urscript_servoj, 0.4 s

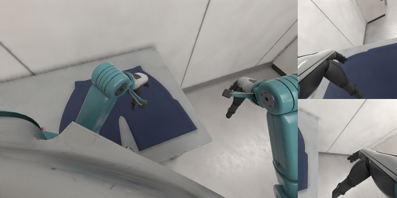R joints 35 17 -33 125 11 -109 39, 454 -131 203, 0 0 -100, 100 0 0, 96, tips 15 -12 123, 21 106 124, 4 106 125. L joints 5 10 -16 143 -2 -105 19, 367 183 161, 0 0 -100, -100 0 0, 96, tips 15 12 123, 21 -106 124, 4 -106 125. Torso joints 361. Base. Head 25 58. Camera 113 29 603, 48 22 -85, 42 -91 0
servoj([0.6029, 0.2977, -0.5796, 2.1824, 0.1839, -1.9023, 0.6828]) # right
rq_move(0) # right
set_thumb([0.015, -0.012, 0.123]) # right
set_index([0.021, 0.106, 0.124]) # right
set_middle([0.004, 0.106, 0.125]) # right
servoj([0.0898, 0.1822, -0.2805, 2.4960, -0.0277, -1.8317, 0.3252]) # left
rq_move(0) # left
set_thumb([0.015, 0.012, 0.123]) # left
set_index([0.021, -0.106, 0.124]) # left
set_middle([0.004, -0.106, 0.125]) # left
set_torso([0.361])
set_base([0.000, 0.000, 0.0000])
set_head([0.4362, 1.0122])

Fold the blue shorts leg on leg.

servoj([0.5982, 0.3192, -0.5752, 2.1928, 0.2698, -1.8465, 0.5988]) # right
set_thumb([0.015, -0.010, 0.124]) # right
set_index([0.021, 0.104, 0.125]) # right
set_middle([0.004, 0.104, 0.125]) # right
servoj([0.1283, 0.2264, -0.2455, 2.4542, 0.0606, -1.8084, 0.3182]) # left
set_thumb([0.015, 0.010, 0.124]) # left
set_index([0.021, -0.104, 0.125]) # left
set_middle([0.004, -0.104, 0.125]) # left
set_base([0.000, 0.000, 0.0002])
set_head([0.4372, 1.0117])
